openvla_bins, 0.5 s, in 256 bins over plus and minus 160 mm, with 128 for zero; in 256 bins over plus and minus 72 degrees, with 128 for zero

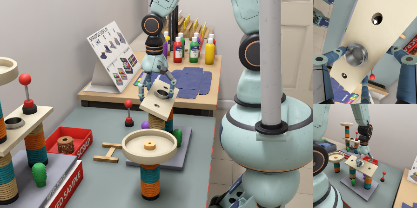R -6 -38 1288, 0 92 40, -98 -8 18, 102, tips 0 -56 146, 52 31 146, -52 31 146. Base. Camera 706, 0 -92 -40

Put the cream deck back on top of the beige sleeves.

128 128 128 128 128 128 150 128 127 129 128 127 128 128 127 129 128 128 128
